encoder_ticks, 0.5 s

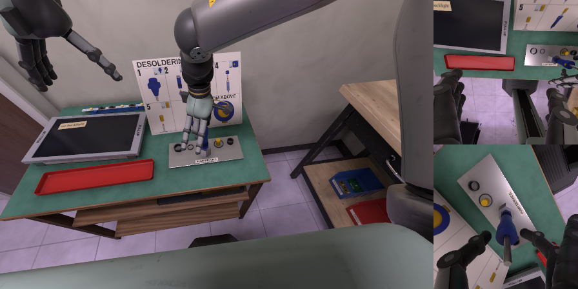R joints 130 5 -126 100 -52 34 31, 501 -6 159, 0 0 -100, -89 45 0, 45, tips 0 -32 145, 23 96 135, 0 30 146, -23 101 131. L joints 156 28 -137 96 -81 53 -132, 498 257 371, 0 0 -100, 0 -100 0, 126, tips 0 76 145, 23 -74 147, 0 -74 147, -23 -74 147. Torso joints 643. Camera 127 -7 580, 58 -7 -81, -11 -99 0
3522,2101,619,3189,1454,2430,2402,45,0,-32,145,23,96,135,0,30,146,-23,101,131,3819,2371,486,3144,1129,2647,544,126,0,76,145,23,-74,147,0,-74,147,-23,-74,147,643

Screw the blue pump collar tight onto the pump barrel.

3562,2078,565,3199,1533,2452,1705,45,0,-32,145,23,102,129,0,31,146,-23,103,129,3818,2371,486,3144,1130,2646,544,126,0,76,145,23,-74,147,0,-74,147,-23,-74,147,643
